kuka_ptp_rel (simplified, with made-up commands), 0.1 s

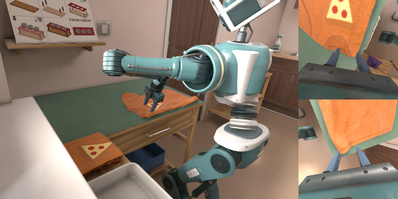R joints 98 64 -120 138 56 -68 -9, 358 -230 63, 32 1 -95, 95 1 32, 50. L joints 95 56 -117 139 54 -74 1, 351 197 63, 33 2 -94, -94 0 -33, 50. Torso joints 349. Base. Camera -373 836 516, 69 -61 -39, -64 -77 7

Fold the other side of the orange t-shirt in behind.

R: PTP_REL {A1 1.32, A2 -0.07, A3 0.99, A4 -0.67, A5 3.98, A6 -0.75, A7 -1.87}
L: PTP_REL {A1 1.20, A2 0.15, A3 1.00, A4 -0.41, A5 3.65, A6 -0.50, A7 -1.39}
